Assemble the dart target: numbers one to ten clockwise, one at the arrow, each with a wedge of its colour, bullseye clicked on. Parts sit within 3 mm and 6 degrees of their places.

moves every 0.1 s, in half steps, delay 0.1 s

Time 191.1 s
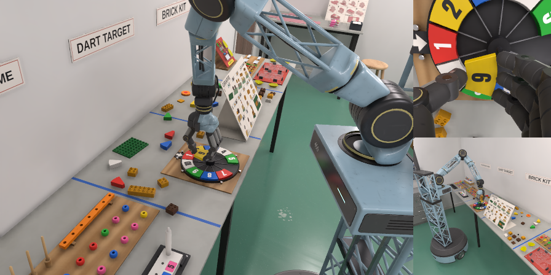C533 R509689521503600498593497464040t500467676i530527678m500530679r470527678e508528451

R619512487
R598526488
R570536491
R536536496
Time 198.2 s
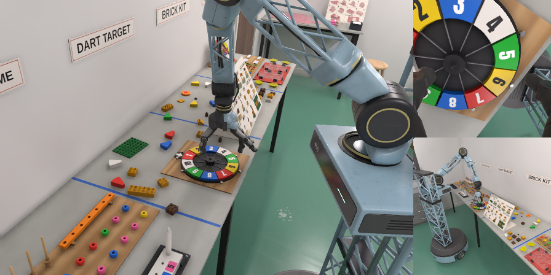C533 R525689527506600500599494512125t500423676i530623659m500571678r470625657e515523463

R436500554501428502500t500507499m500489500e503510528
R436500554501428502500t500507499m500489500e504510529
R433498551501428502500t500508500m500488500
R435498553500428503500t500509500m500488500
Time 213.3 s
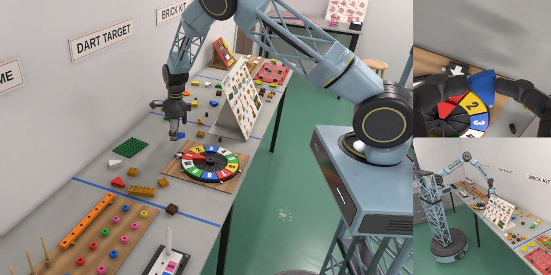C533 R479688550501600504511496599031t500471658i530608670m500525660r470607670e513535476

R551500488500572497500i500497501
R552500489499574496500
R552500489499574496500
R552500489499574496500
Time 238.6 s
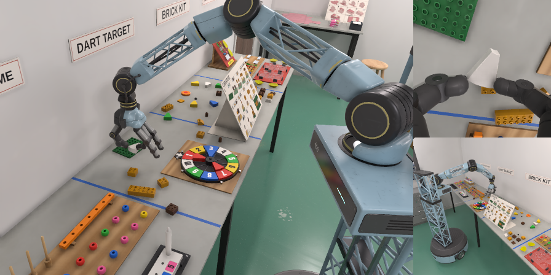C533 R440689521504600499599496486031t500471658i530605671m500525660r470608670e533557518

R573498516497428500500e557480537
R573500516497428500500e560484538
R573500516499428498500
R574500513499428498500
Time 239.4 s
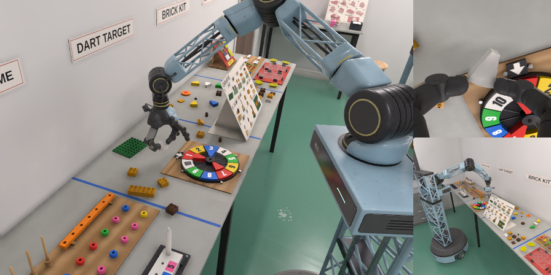C533 R470689527505600501563496578031t500471658i530605671m500525660r470605671e557550532

R573500516500430500500
R575498514500428500500
R574500513499428498500
R574500513499428498500
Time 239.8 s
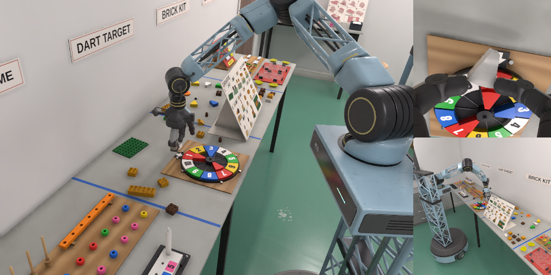C533 R485689530503600503517497598031t500471658i530605671m500525660r470605671e570547537

R572500514499428498500
R574500513499428498500
R575500514500428497500
R573500516502428499500
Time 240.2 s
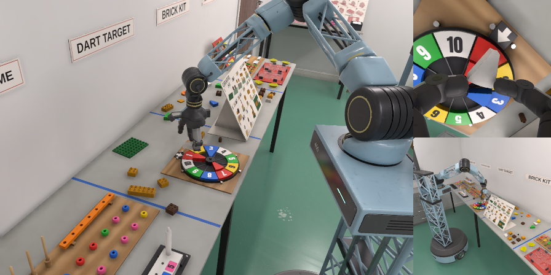C533 R500689533503600504467497594031t500471658i530605671m500525660r470605671e584546541

R572498514500428500500
R575500514500428500500
R575504514500428500500
R569514514502432499500
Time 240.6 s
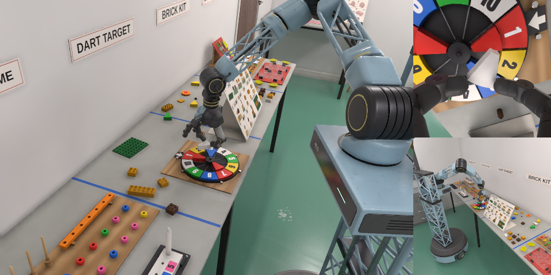C533 R515689536500600505425497566031t500471658i530605671m500525660r470605671e599544543

R561524512500442497500
R543530508500458497500
R520528503500480500500e517522510
R504520499
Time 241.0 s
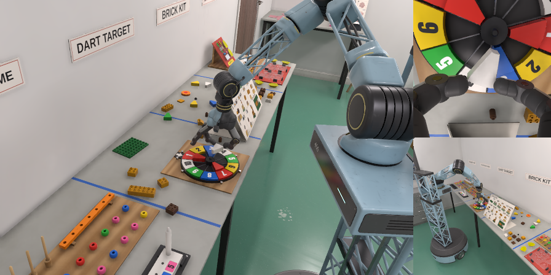C533 R525693538499600505406497534031t500471658i530605671m500525660r470605671e609545544

R500510500
hold
hold
hold
R502502499497498502500
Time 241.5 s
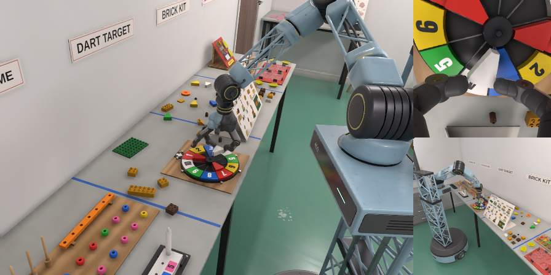C533 R526695538499600506406497534031t500471658i530605671m500525660r470605671e610547545

R506504501493498508500
R508508501492500509500
R506508501495500506500
R499510498
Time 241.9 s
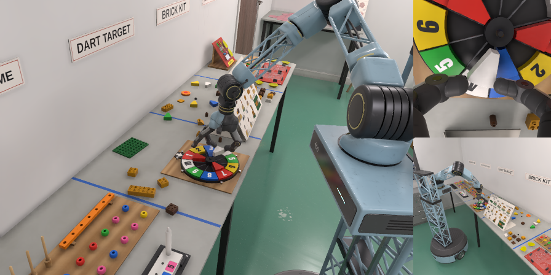C533 R527696538495600502406495533031t500471658i530605671m500525660r470605671e614549546

R499512498
R500512500
R500512500
R500512500
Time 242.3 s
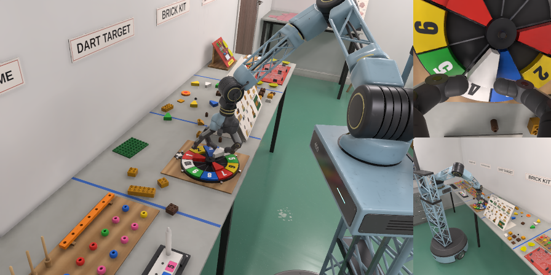C533 R527699538494600501406494533031t500471658i530605671m500525660r470605671e614551547

R500512500
R501510502
R500506500
hold
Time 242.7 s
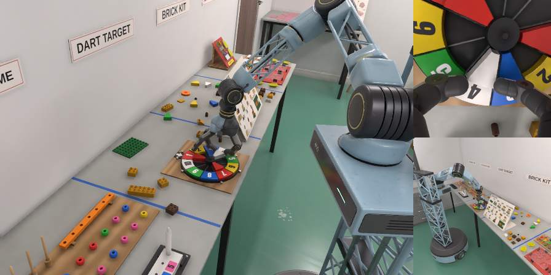C533 R527701538494600501406494533031t500471658i530605671m500525660r470605671e614553547

hold
Rt500502499
Rt500501500m500498499
R500498500t500499500m500501500
hold
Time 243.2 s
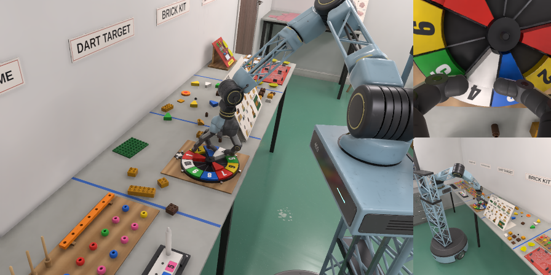C533 R527701538494600501406494533031t500471658i530605671m500525660r470605671e613553547

Rm500502500
Rt500497500i500507496m500504500r500506496
Rt500498500i500512493r500512493
Rt500499500i500515490r500512492
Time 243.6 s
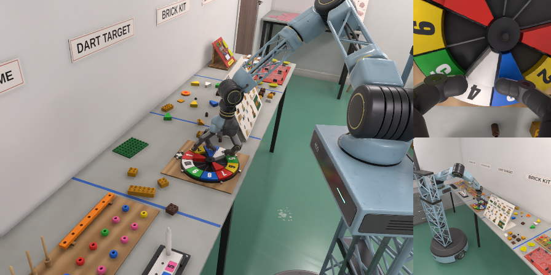C533 R527701538494600501406494533035t500469658i530608669m500528660r470608669e614553547

R500498500i500512491r500511492
R500490500t500497500i500508493m500503500r500508493
R500478500i500505496r500507495
R500460500
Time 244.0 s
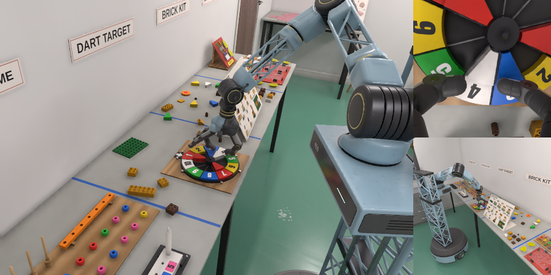C533 R527700538494600501406494533039t500468658i530622659m500530660r470621659e614552547

R500446500i500501499
R502448499e521468487
R499460498i500500499
R500478500i500504496
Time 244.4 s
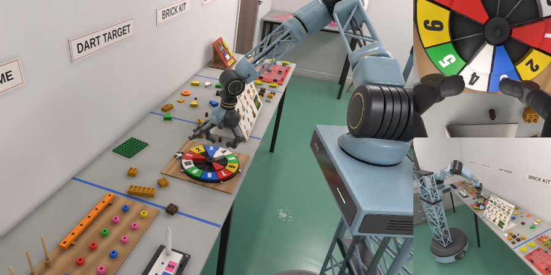C533 R527690538494600501406494533043t500466658i530621660m500532660r470624657e616545545

Ri500503497
Ri500503497
Ri500503497
Ri500503497
R502494499t500498500i500503497m500502500
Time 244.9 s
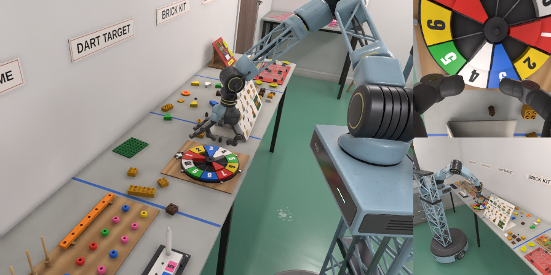C533 R527688538494600501406494533043t500466658i530620662m500532660r470624657e618544544

R504484499
R507466500500502500500i500503497m500502500
R512448499499502498500i500507494
R516432498499502498500
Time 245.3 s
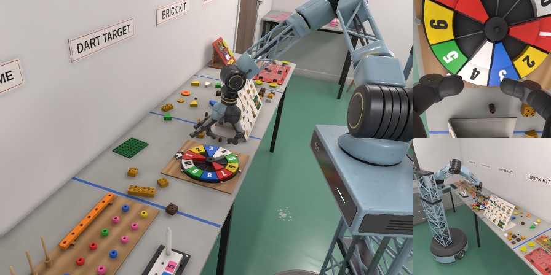C533 R527685538494600501406494533046t500464658i530618663m500533660r470624657e619541543

R519420499499502498500
R520416500500504497500i500503497
R520414500499504496500
R519414499
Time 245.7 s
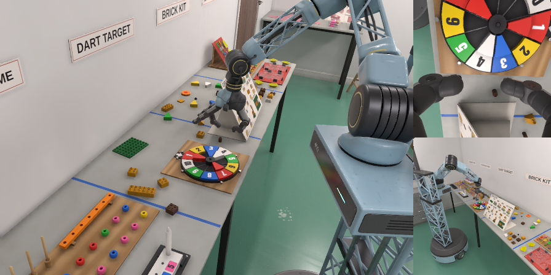C533 R531670538495600501407495535047t500464658i530624657m500534660r470624657e625530537

R519414499498502497500
R522414499499504498500
R520414500499504498500e526442451
R520414500498504497500e509422434
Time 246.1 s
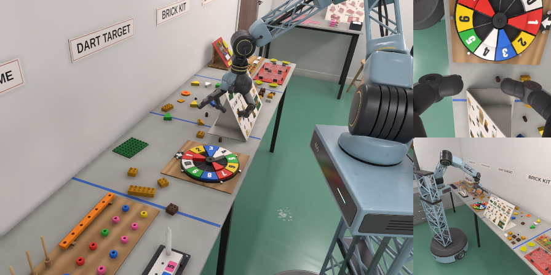C533 R535653537497600501407497537047t500464658i530625657m500534660r470624657e633519528

R517414500e500418428
R517416500498502497500e504428430
R517422500499504498500e511444440
R516432501499504498500e502446439
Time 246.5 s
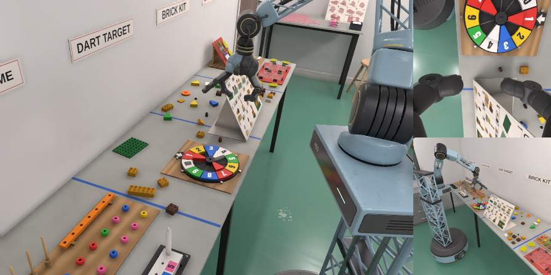C533 R539635537498600500408499539047t500464658i530625657m500534660r470624657e635504515

R512450499e487448442
R506468498e481460454
R504486499
R504496502499502498500
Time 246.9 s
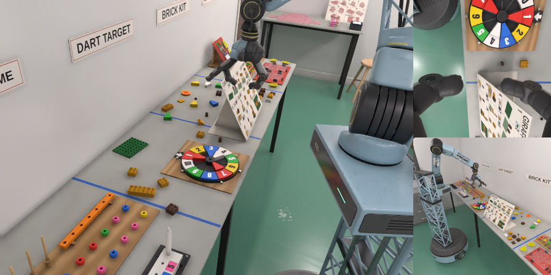C533 R541624537499600500409499541047t500464658i530625657m500534660r470624657e634493503

R501500502
hold
hold
B500500503
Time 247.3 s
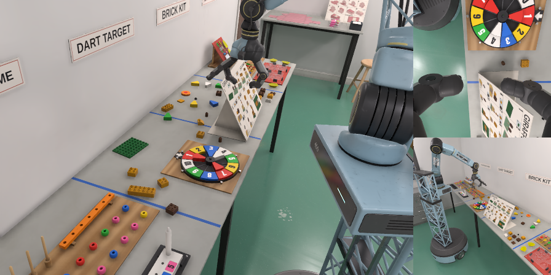C533 R541624537500600499409500542047t500464658i530625657m500534660r470624657e633493502

B500500508
B500500516
B500500524
B500500532
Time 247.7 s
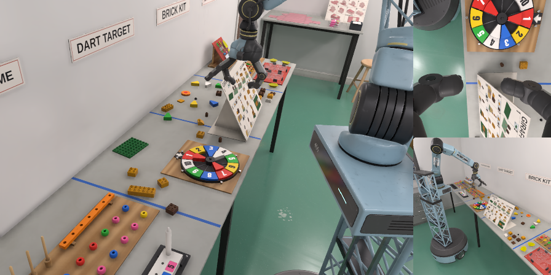C533 R539624535500600499408500540047t500464658i530625657m500534660r470624657e632493503

R499500498 B500500538
B500500545
B500500551
R499498498 B500500558
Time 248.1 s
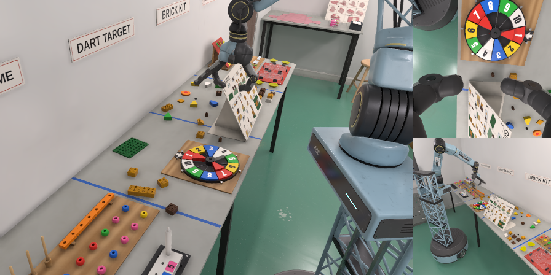C533 R529624525500600499405500530047t500464658i530625657m500534660r470624657e624493502

R499498498500498500500 B500500563
R499500498 B500500568
B500500572
B500500576
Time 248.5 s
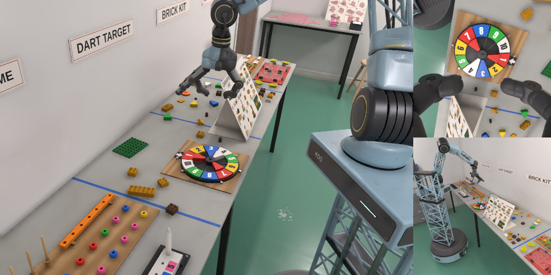C533 R513623507500600499401500512047t500464658i530625657m500534660r470624657e611493501

B500500579
B500500582
B500500584
B500500585
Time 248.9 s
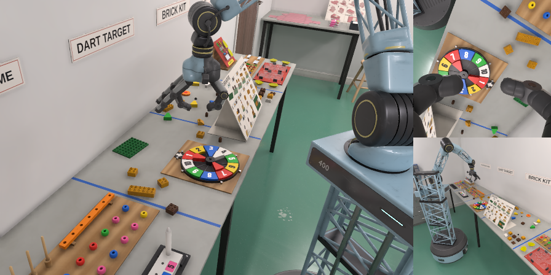C533 R499624480500600499400500490047t500464658i530625657m500534660r470624657e596493495

B500500586
B500500586
B500500585
B500500582
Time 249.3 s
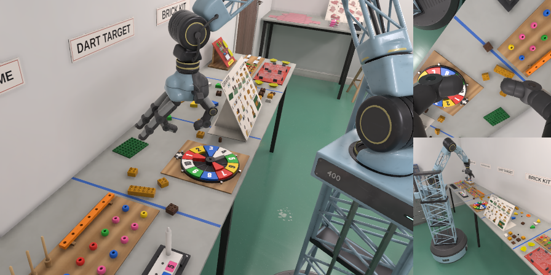C533 R490624447500600499406500467047t500464658i530625657m500534660r470624657e581493486

B500500580
B500500578
B500500575
B500500570
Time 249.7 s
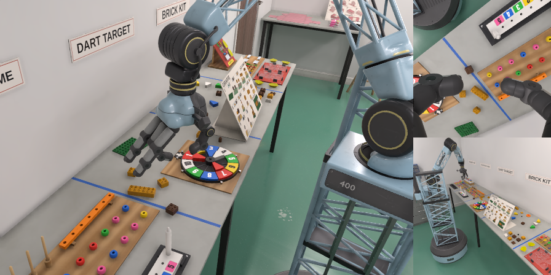C533 R490624415500600499416500446047t500464658i530625657m500534660r470624657e569493473

B500500565
B500500560
B500500554
B500500548
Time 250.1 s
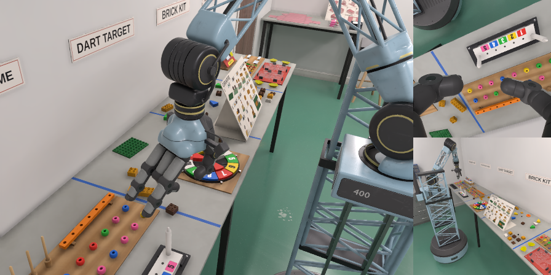C533 R495624390500600500427500431047t500464658i530625657m500534660r470624657e562493461

B500500541
B500500535
B500500527
R500500503 B500500520
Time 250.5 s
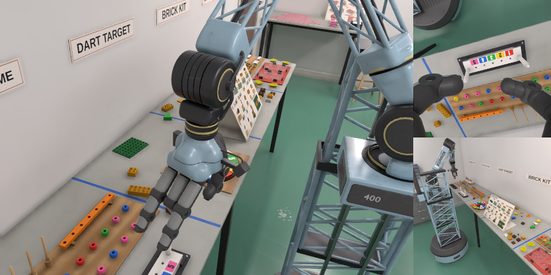C533 R500624374500600500436500423047t500464658i530625657m500534660r470624657e558493453

B500500512
R500500503500502500500
B496500501
B490500500
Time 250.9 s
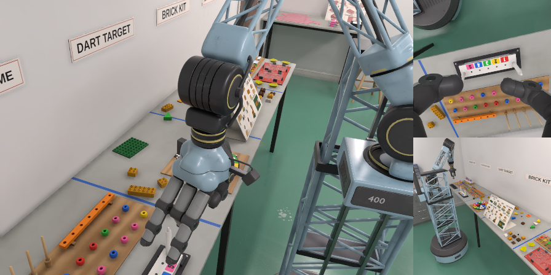C533 R503624369500600500439500421047t500464658i530625657m500534660r470624657e557493450

B482500500
B474500499
B467500499
B461500499
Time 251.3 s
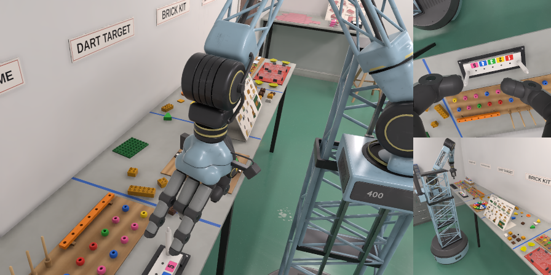C533 R504624375501600500439500421047t500464658i530625657m500534660r470624657e559493456

B455500500
R500498500 B448500500
B442500500
B438500499
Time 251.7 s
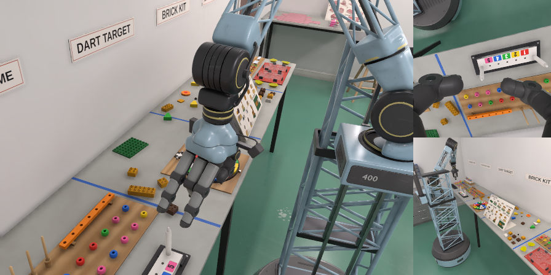C533 R508624392501600500439500421047t500464658i530625657m500534660r470624657e563493474

B434500499
B430500499
B426500500
B424500500
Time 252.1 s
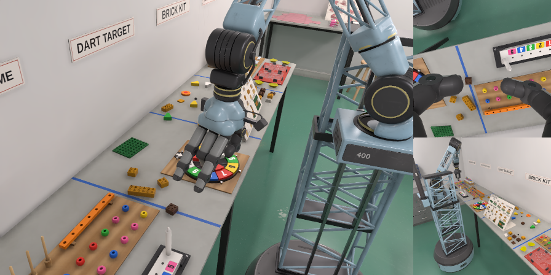C533 R515624418501600500438500421047t500464658i530625657m500534660r470624657e570493499

B423500499
B422500499
B422500499
B422500500
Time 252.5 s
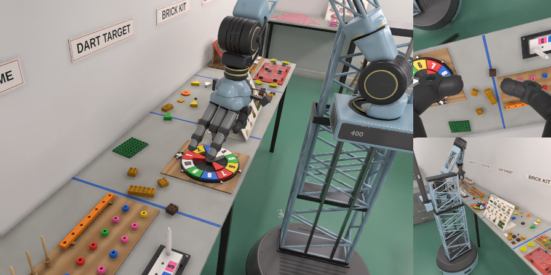C533 R522624449501600500438500421047t500464658i530625657m500534660r470624657e577493530

B424500499
B426500500
B429500499
B432500500
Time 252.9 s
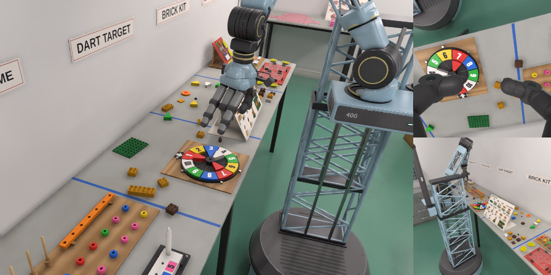C533 R530623479500600500438500421047t500464658i530625657m500534660r470624657e585493560

B436500499
B441500500
B446500499
B452500500
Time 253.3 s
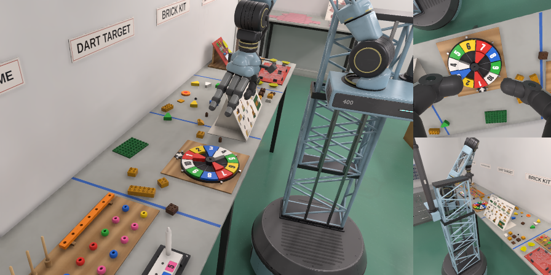C533 R536623505500600499438500422047t500464658i530625657m500534660r470624657e591493585

B458500500
B465500500
B471500500
B479500500
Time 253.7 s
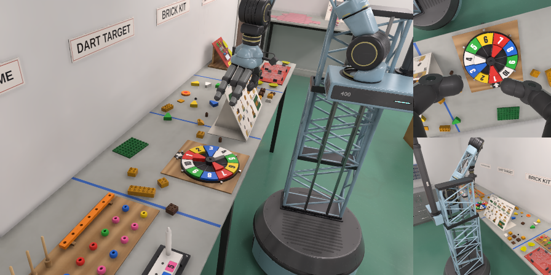C533 R540623522500600499438500422047t500464658i530625657m500534660r470624657e596493602

B486500500
hold
B498500497
B500500491
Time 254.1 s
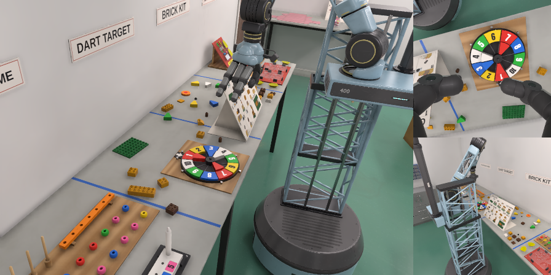C533 R542623528500600499438500422047t500464658i530625657m500534660r470624657e597493609

B500500483
B501500475
R498500501 B501500468
B500500461
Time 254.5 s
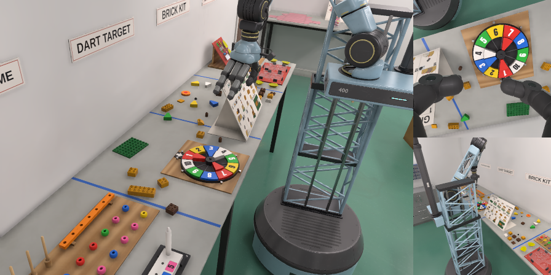C533 R539623533500600500435500424047t500464658i530625657m500534660r470624657e598493611

R500500503 B500500454
B500500447
B500500441
R500500500 B500500436
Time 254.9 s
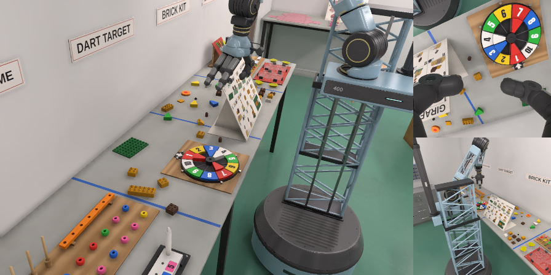C533 R534624550500600500426500433047t500464658i530625657m500534660r470624657e602493620

B500500432
B500500427
B500500424
B500500420
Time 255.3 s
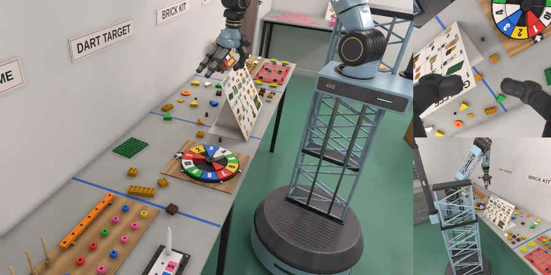C533 R529624576500600500415500448047t500464658i530625657m500534660r470624657e609493632

B500500418
B500500416
B500500415
B500500414
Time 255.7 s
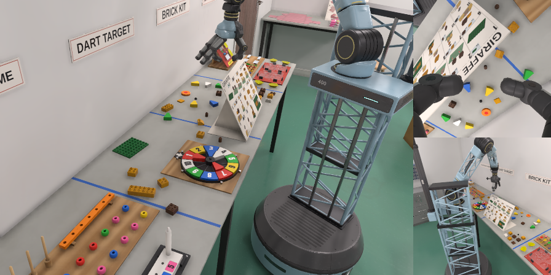C533 R530624607500600499405500469047t500464658i530625657m500534660r470624657e621493644

B500500414
B500500416
B500500418
B500500420
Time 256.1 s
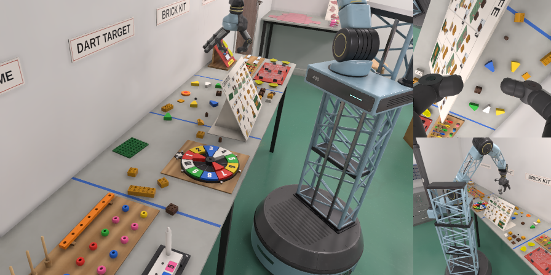C533 R539624640500600499400500492047t500464658i530625657m500534660r470624657e637493653

B500500423
B500500427
B500500431
B500500436
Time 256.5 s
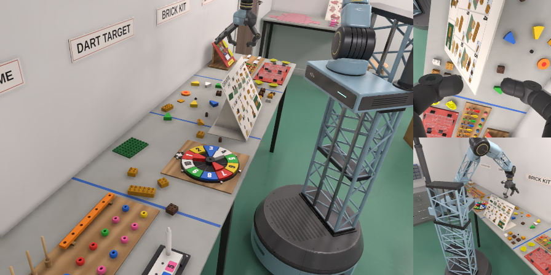C533 R554624666500600499401500514047t500464658i530625657m500534660r470624657e652493659

B500500441
B500500447
B500500453
B500500461
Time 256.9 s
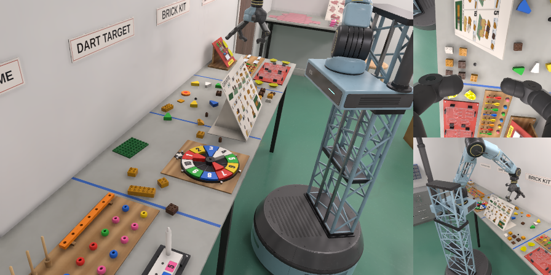C533 R569624684500600499405500531047t500464658i530625657m500534660r470624657e664493660

R499500498 B500500468
B500500475
B500500482
R499500498 B500500490
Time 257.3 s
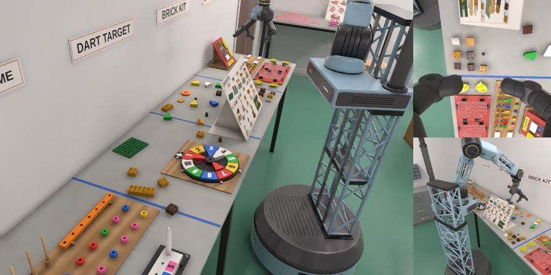C533 R579624693500600499408500540047t500464658i530625657m500534660r470624657e672493660

hold
hold
hold
R489502491500508500500
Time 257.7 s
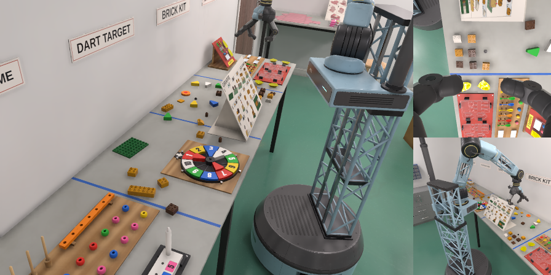C533 R581624695500600499409500542047t500464658i530625657m500534660r470624657e673493660

R470506480500516500500
R446512463500530500500
R429516450500540500500
R421516444501546502500
